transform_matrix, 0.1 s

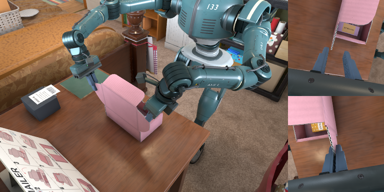R 610 -148 153, -5 33 -94, 100 4 -4, 2. L 601 156 206, -2 -34 -94, -100 -3 3, 32. Base. Camera 969 447 724, -54 -49 -68, -67 74 0
right matrix: -0.029 0.998 -0.052 0.610 0.943 0.044 0.331 -0.148 0.333 -0.039 -0.942 0.153; gripper: 0.002
left matrix: 0.040 -0.999 -0.016 0.601 -0.938 -0.032 -0.345 0.156 0.344 0.028 -0.939 0.206; gripper: 0.032
base: 0.000 0.000 0.000

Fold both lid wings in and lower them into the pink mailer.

right matrix: -0.029 0.998 -0.054 0.609 0.943 0.045 0.331 -0.148 0.332 -0.041 -0.942 0.153; gripper: 0.004
left matrix: 0.015 -1.000 -0.025 0.606 -0.939 -0.006 -0.344 0.150 0.344 0.028 -0.939 0.184
